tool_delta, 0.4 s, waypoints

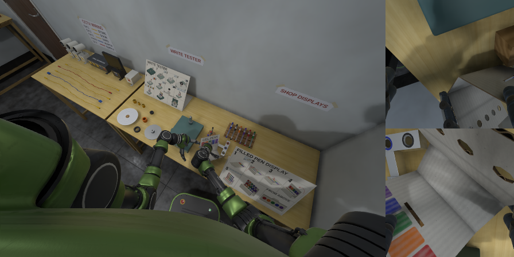R 93 930 345, 12 97 22, -44 25 -86, 126, tips 0 -75 145, 12 76 146, -12 74 147. L -4 917 352, 46 86 -23, 75 -24 62, 126, tips 0 76 145, 12 -74 147, -12 -74 147. Base. Camera 1020, 0 87 50, 100 0 0

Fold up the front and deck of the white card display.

R495505501501501500500t500501501i500493502m500500500 L501492501500499501500t500499501m500500500 B500500500
